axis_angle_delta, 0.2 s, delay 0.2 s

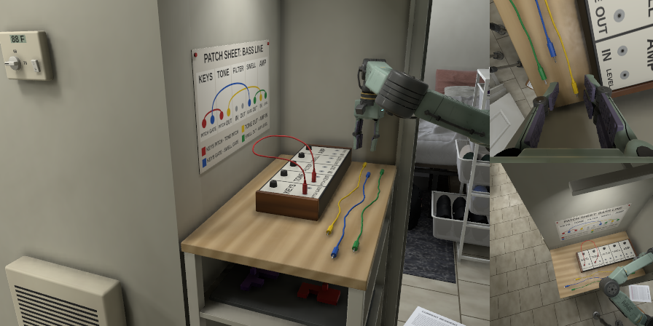R 636 99 88, -1 6 -100, 95 31 1, 41. Base. Camera -280 1149 484, 80 -50 -32, -54 -84 -3

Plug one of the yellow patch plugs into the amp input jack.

position: 1.1 -0.4 -1.9; rotation: -0.46 -0.20 0.87 17.6
base: 0.0 0.0 0.0
